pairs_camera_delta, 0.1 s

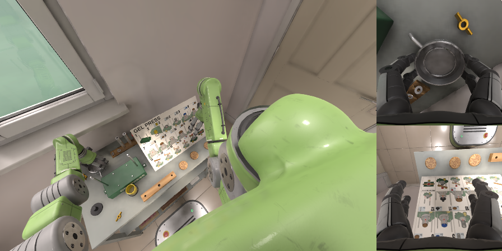R 80 5 725, 0 59 80, -79 49 -36, 126, tips 18 -74 147, 18 74 147, -18 74 147, -18 -74 147. L -549 233 806, 0 59 80, -99 -12 9, 89, tips 19 54 147, 18 -51 147, -18 -51 147, -18 53 146. Base. Camera 814, 0 -59 -81

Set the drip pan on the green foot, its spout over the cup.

R: position x=+0 y=+0 z=+0 rotation rx=+0.1 ry=+0.0 rz=+0.0 | L: position x=+11 y=-17 z=-31 rotation rx=+0.0 ry=-0.1 rz=+0.1 grip=-15 thumb thumb_x=+0 thumb_y=-13 thumb_z=+0 index index_x=+0 index_y=+27 index_z=-2 middle middle_x=+0 middle_y=+26 middle_z=-2 ring ring_x=+0 ring_y=-30 ring_z=-2
